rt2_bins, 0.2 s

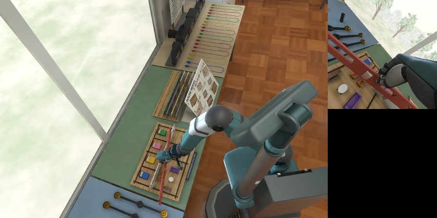R 217 511 970, 3 3 -100, 30 95 4, 0, tips 16 39 124, 23 53 126, 4 55 125. Base. Camera -270 419 2203, 57 3 -82, -12 -99 -12

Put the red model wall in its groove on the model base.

0 138 90 111 131 130 114 254 128 128 128 128 128 128 128 128 128 128 128 128
